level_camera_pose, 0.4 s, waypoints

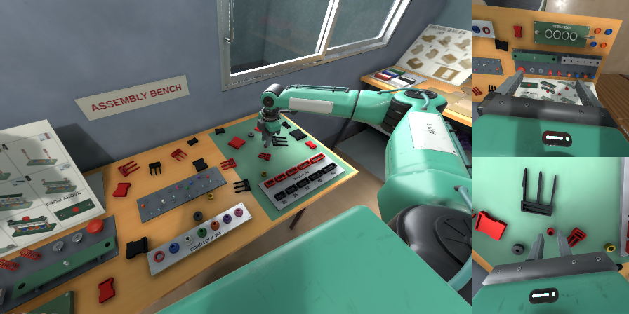R 133 532 584, 0 100 -1, 32 -1 -95, 28. L -503 284 54, 1 100 -1, -91 0 -42, 110. Base. Camera 570, 0 74 68, 100 0 0
R533633396500600499532499405028 L374571264501600499409500458110 B500500500

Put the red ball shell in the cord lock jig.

R534638396
